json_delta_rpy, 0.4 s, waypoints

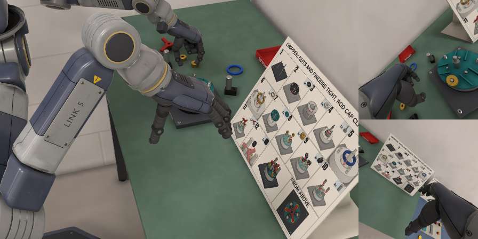R 375 -380 327, 0 0 -100, 100 0 0, 96, tips 15 -12 123, 21 106 124, 4 106 125, -13 107 122, -28 104 102. L 553 198 80, 0 0 -100, -99 12 0, 20, tips 15 -22 124, 15 -72 125, 6 -43 74, -10 -41 66, -21 -39 59. Base. Camera 199 -973 865, 20 74 -64, 96 -28 -2

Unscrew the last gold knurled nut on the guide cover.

{"right": {"position": {"x": 0.0, "y": -0.3, "z": -0.1}, "thumb": {"thumb_x": 0.0, "thumb_y": 0.1, "thumb_z": 0.0}}, "left": {"position": {"x": -34.5, "y": -66.7, "z": 21.2}, "rotation": {"roll": -0.2, "pitch": 0.3, "yaw": 18.3}, "thumb": {"thumb_x": 0.1, "thumb_y": 0.2, "thumb_z": 0.0}, "index": {"index_x": -0.1, "index_y": 0.4, "index_z": -0.1}, "middle": {"middle_x": -0.2, "middle_y": -0.4, "middle_z": -0.2}, "ring": {"ring_x": 0.0, "ring_y": 0.0, "ring_z": 0.2}, "little": {"little_x": 0.3, "little_y": 0.0, "little_z": -0.4}}}
